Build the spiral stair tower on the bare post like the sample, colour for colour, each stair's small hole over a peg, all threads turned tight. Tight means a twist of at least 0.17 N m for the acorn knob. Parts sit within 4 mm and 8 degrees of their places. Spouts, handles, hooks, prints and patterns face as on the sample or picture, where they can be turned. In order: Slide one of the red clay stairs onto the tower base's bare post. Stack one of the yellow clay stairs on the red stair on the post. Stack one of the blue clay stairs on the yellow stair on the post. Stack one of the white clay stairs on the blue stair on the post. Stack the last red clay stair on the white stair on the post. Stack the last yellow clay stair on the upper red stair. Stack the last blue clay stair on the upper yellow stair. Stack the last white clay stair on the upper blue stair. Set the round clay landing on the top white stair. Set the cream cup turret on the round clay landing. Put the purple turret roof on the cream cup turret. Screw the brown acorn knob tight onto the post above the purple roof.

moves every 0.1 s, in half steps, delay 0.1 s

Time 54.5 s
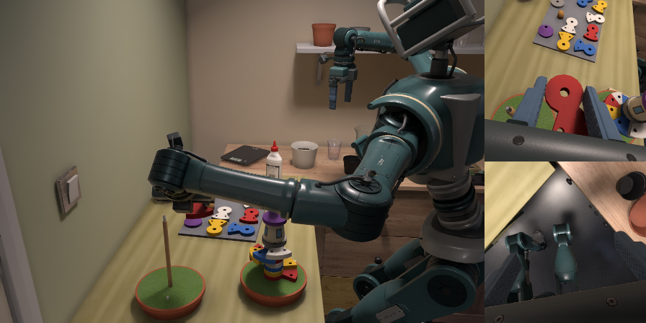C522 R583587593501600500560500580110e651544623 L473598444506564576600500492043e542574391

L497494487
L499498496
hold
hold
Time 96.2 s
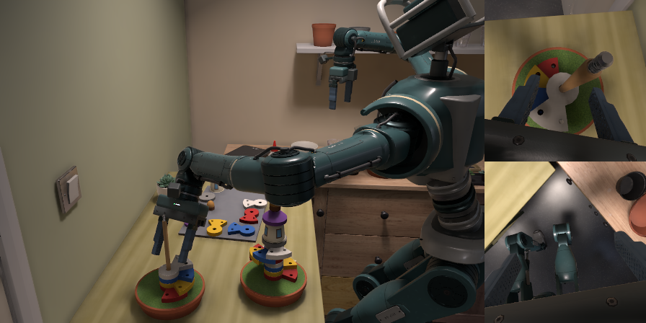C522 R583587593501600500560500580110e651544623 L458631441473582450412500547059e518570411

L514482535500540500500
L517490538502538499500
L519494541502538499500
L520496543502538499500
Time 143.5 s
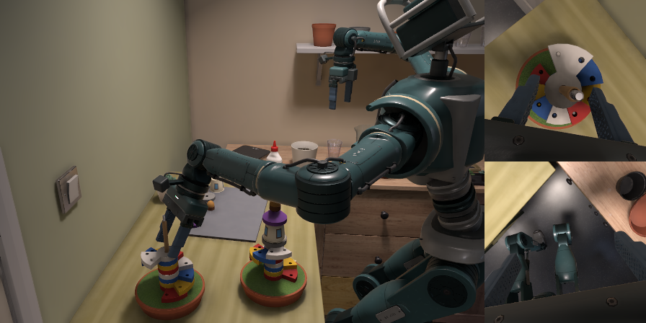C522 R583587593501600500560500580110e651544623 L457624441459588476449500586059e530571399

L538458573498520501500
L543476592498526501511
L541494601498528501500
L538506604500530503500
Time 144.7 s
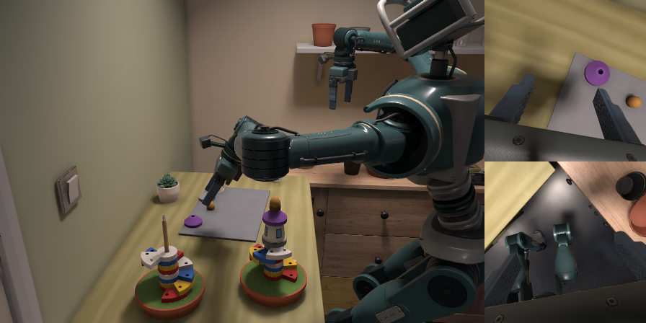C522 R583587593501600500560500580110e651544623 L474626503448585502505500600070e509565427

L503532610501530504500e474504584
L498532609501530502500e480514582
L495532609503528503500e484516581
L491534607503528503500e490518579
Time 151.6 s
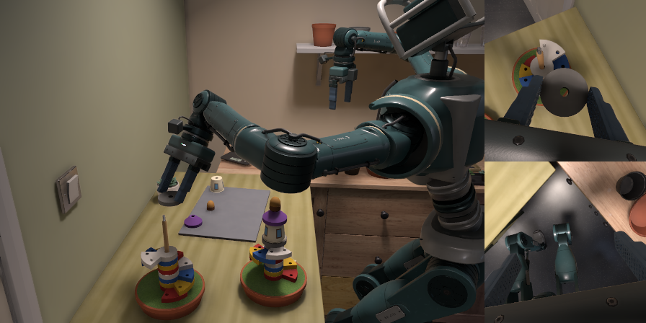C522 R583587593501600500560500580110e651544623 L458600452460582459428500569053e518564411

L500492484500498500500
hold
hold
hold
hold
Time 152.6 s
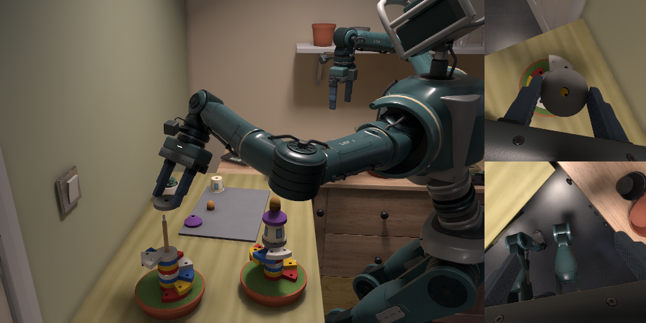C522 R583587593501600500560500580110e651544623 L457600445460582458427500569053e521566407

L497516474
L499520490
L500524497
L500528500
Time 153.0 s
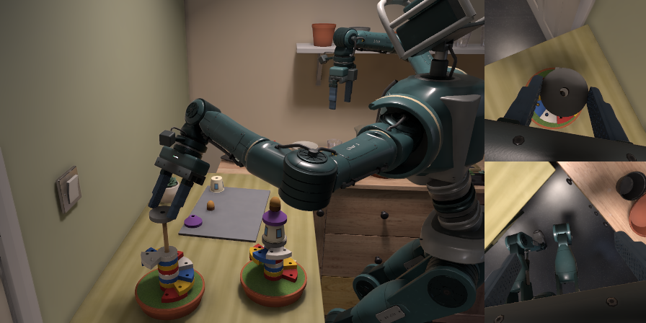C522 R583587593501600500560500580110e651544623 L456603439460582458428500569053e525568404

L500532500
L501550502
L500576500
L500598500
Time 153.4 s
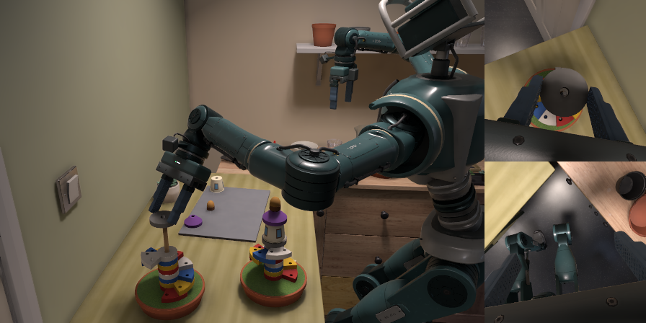C522 R584587593500600500560500580110e651544623 L456605439457580457427498568053e525568404

L490512498500500497500
L487512497500500494500
hold
hold
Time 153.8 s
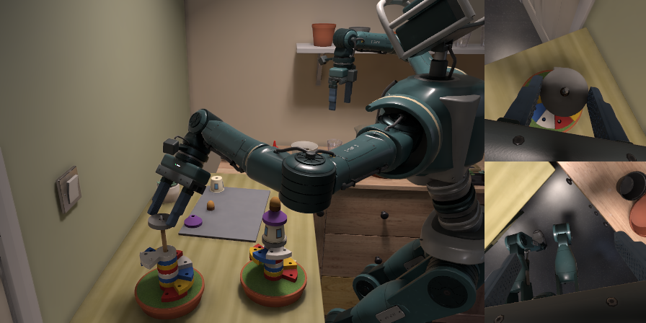C522 R582588593501600500560499580110e651544623 L455607439457579456427498568053e524569404

L504496502
L503500500502500499500
L503498500
L503496500500500497500
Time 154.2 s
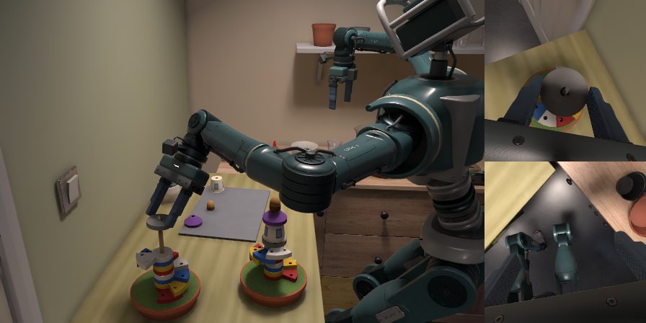C522 R583587593501600500560500580110e651544623 L455607439456578456427497568053e525569404

L503496500502500496500
L503494500502500493500
L503492500504500492500
L504492499504500492500
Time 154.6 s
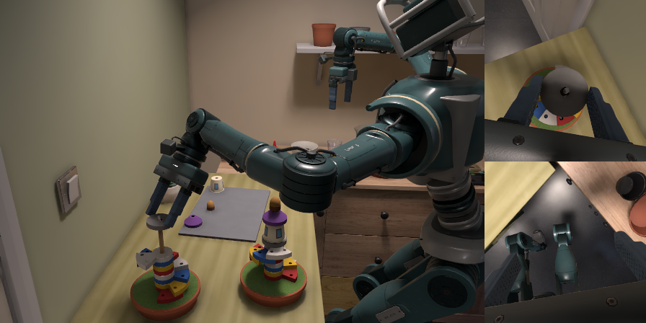C522 R583587593501600500560500580110e651544623 L455607438458580457427498568053e525568404

L504494499504498492500
hold
hold
hold
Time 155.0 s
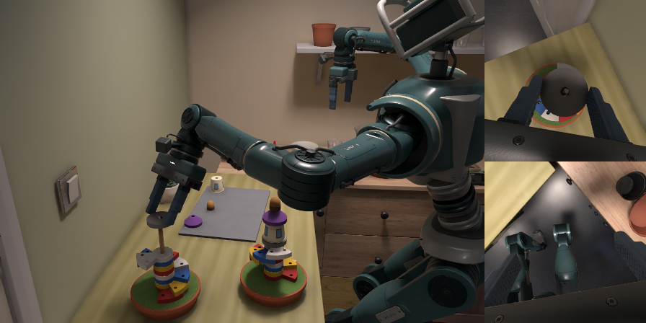C522 R583587593501600500560500580110e651544623 L455606438462583459427500568053e524568404

L500500500
hold
L500504500
L500506500
L500508500
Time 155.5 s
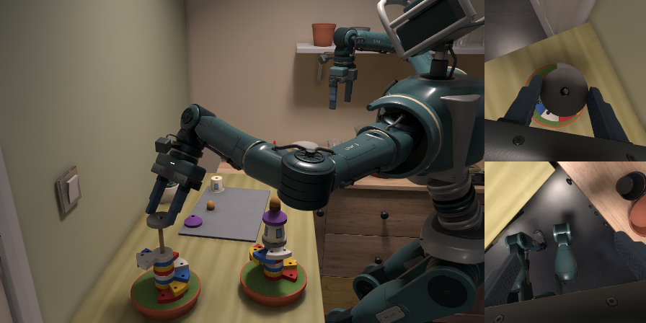C522 R583587593501600500560500580110e651544623 L455606438462583459426500568053e524568405

L500510500
L501510502
L501510502
L501508502
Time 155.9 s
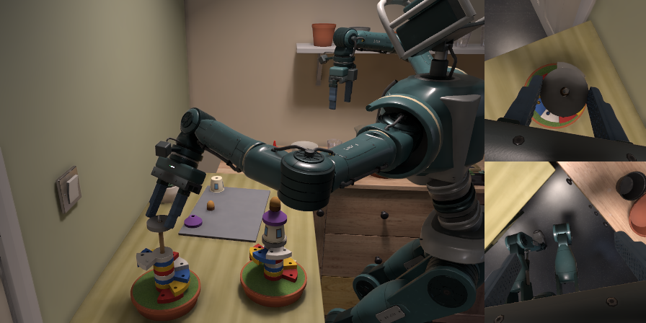C522 R583587593501600500560500580110e651544623 L455608438462583459426500568053e524568405

L502506499
hold
hold
hold
L501514502
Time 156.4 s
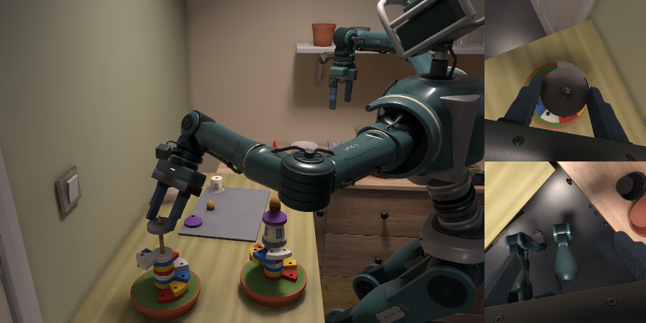C522 R583587593501600500560500580110e651544623 L455609438462583459427500568053e524568404

L501530502
L501544502
L503550500
L503546500
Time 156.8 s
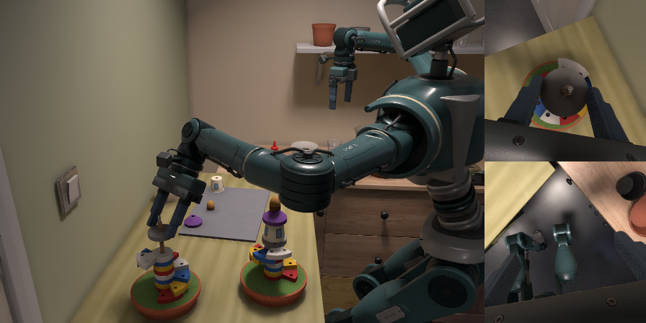C522 R583587593501600500560500580110e651544623 L455616438462583459426500568053e524569404

L501536502
L501526502
L503520500
L503514500
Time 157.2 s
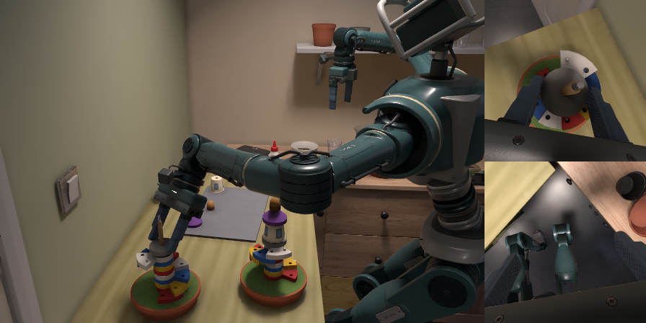C522 R583587593501600500560500580110e651544623 L455623438462583459426500568053e524570405

L501512502
hold
L501508502502500499518
hold
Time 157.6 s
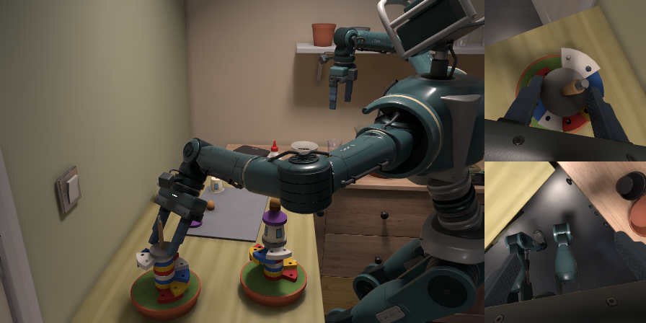C522 R583587593501600500560500580110e651544623 L455624438462583458426500568053e524570405

hold
L500500500
hold
hold
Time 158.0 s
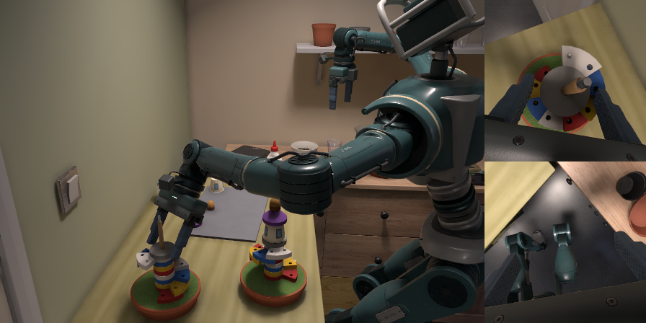C522 R583587593501600500560500580110e651544623 L455625439462583459426500568071e524570405

L501486504
L503470510500502500500
L507450530500506500500
L513438552500510500500e486484517
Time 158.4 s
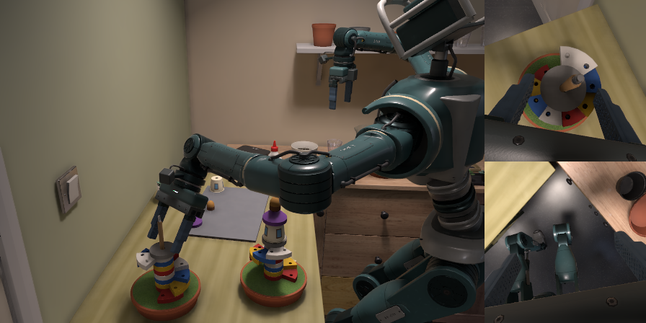C522 R583587593501600500560500580110e651544623 L456621440462583459427500568071e524570405

L519444578500520500500e479480528
L523460598500530497485
L523480608500536497500
L523492614502536499500
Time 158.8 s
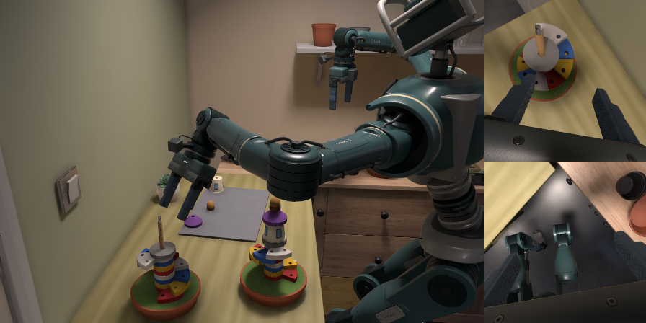C522 R583587593501600500560500580110e651544623 L460610461455584468443500582059e518566412

L523502614502536499500
L521510615502536496500
L520514614502536496500e468488558
L519518612500536497500e469486565
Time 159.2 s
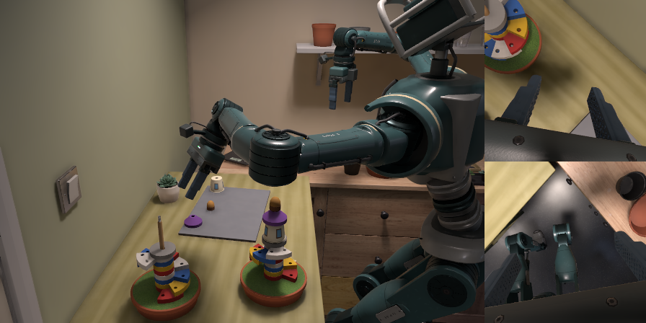C522 R583587593501600500560500580110e651544623 L464611483451585480463500593056e512565420

L517520614502536499500
L517524614502536499500
L516526612502536496500
L516528612500536497500
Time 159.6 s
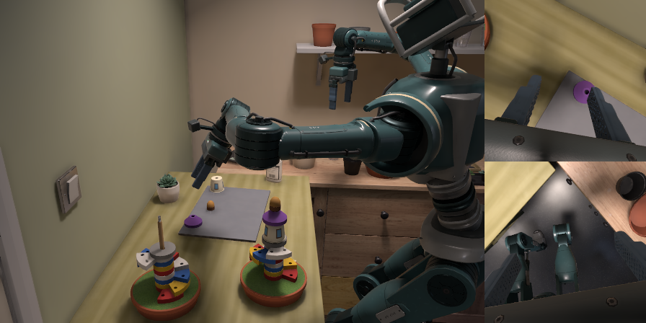C522 R583587593501600500560500580110e651543624 L467616507448585494489501599056e506563435

L515528611502536499500e485502575
L516530612502536499500
L515528611500536497500
L515532611500536497500
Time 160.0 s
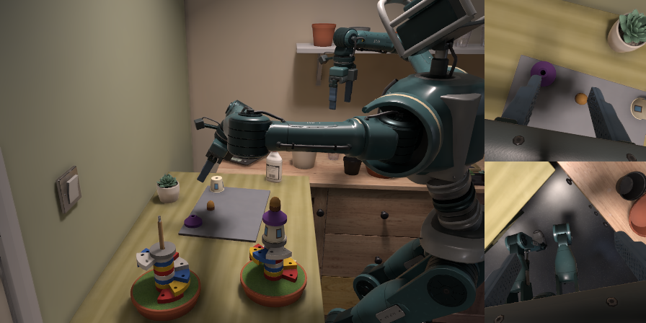C522 R583587593501600500560500580110e651543624 L470622531450587507515501599056e502564451

L515534611500536497500
L516534609500536497500
L516534609500536497500
L516534606502534499500e515518584
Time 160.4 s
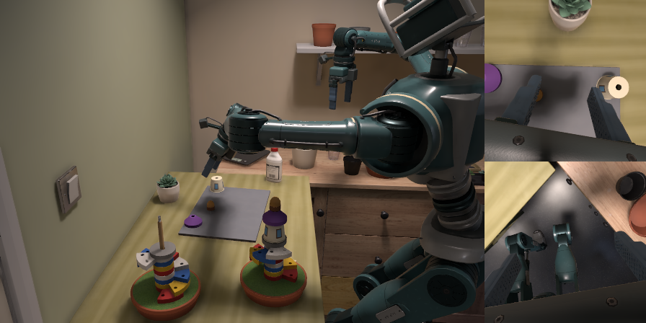C522 R583587593501600500560500580110e651543623 L473630554456588519541501591056e502568468

L517532595502532499500
L517528580500528500500
L514520557500520500500
L510512534500512500500
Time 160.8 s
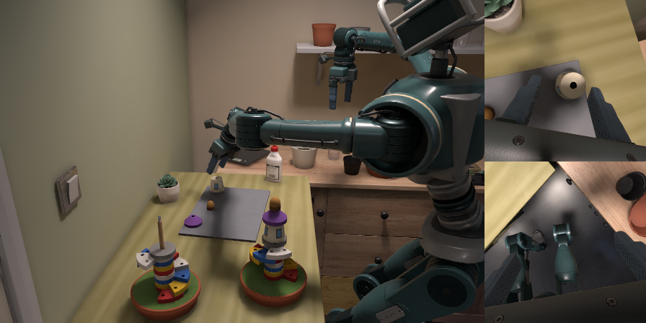C522 R583587593501600500560500580110e651543623 L476636573462588528560500580056e506573484

L504506515
L501502504
hold
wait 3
L499500498
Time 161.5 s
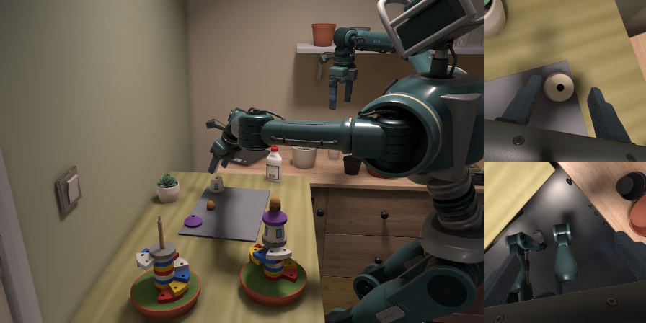C522 R583587593501600500560500580110e651543624 L477637576463588529562500578056e507574488

hold
L497500500
hold
L500500500
hold
L500508500
L497518500
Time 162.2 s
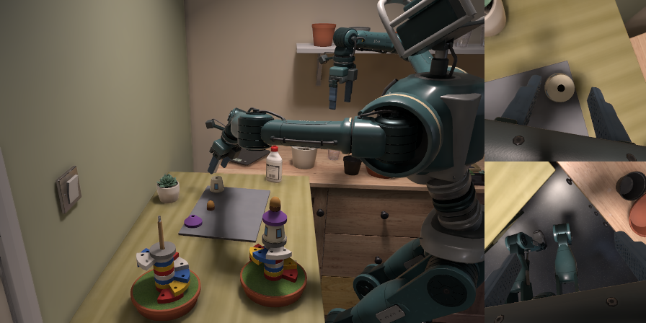C522 R583587593501600500560500580110e651543624 L477637576463588529562500578056e507574488

L497532500
L498540501
L500538500
L500530500
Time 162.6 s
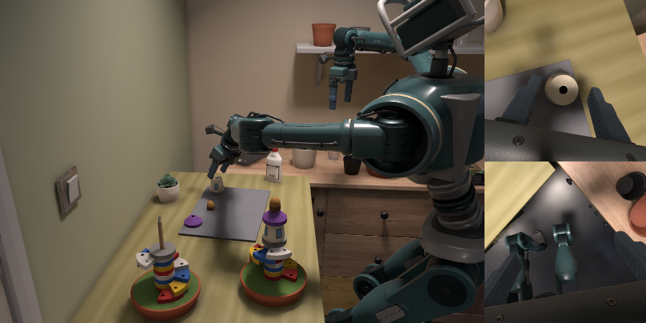C522 R583587593501600500560500580110e651543624 L476643576463588529562500578056e508577489

L500520500
L500514500
L500508500
hold
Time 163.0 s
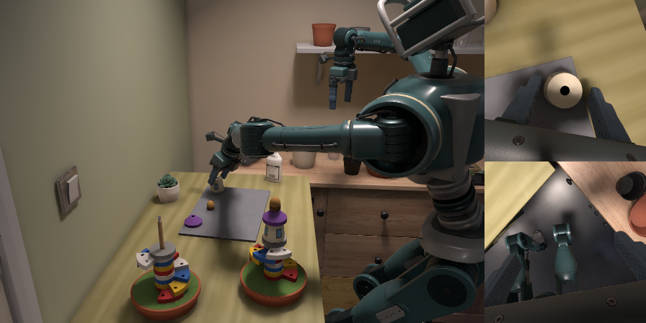C522 R583587593501600500560500580110e651543624 L476648576463588529562500578056e508580489

hold
L500500500500500500497
L500500500500500500496
hold
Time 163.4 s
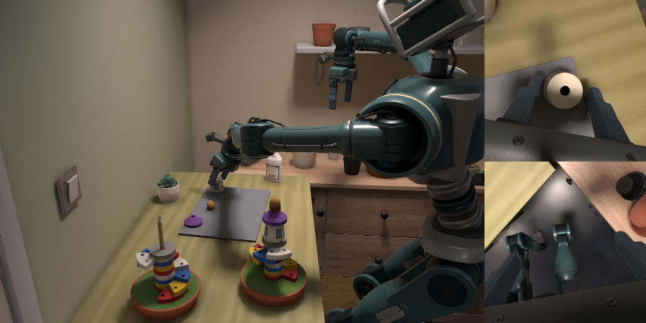C522 R583587593501600500560500580110e651543624 L477649576463588529562500578052e509580490

L500500500500500500497
hold
L500500500500500500497
hold
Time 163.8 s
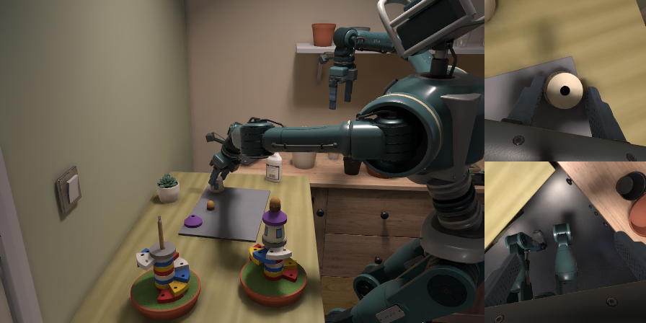C522 R583587593501600500560500580110e651543624 L477649576463588529562500578046e509580490

L500500500500500500497
hold
L500500500500500500497
hold
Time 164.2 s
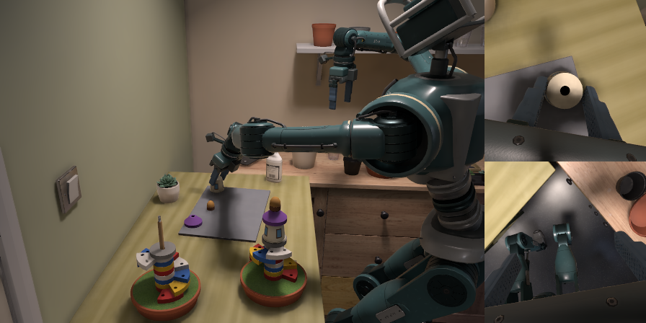C522 R583587593501600500560500580110e651543624 L477649576463588529562500578040e509580490

L500500500500500500497
hold
hold
L500500500500500500496
L500500500500500500509
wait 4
L502486496
L502468490
L505442478
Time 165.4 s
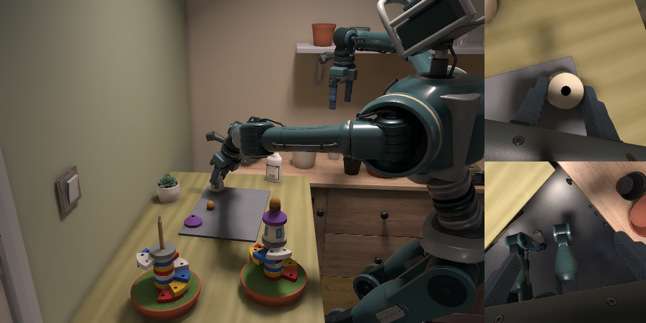C522 R583587593501600500560500580110e651543624 L477647576463588529562500578040e508580489

L506424464
L502416446
L498418429
L493428414e482456408
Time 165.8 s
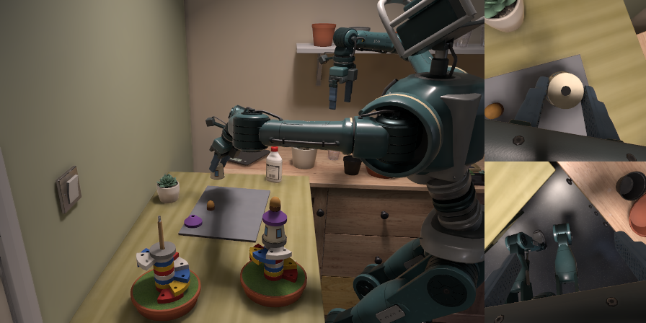C522 R583587593501600500560500580110e651543624 L478631567463588529562500578040e504572480

L491440406e488460405
L486452399499498498500
L482458395499496498500
L482464392499490498500
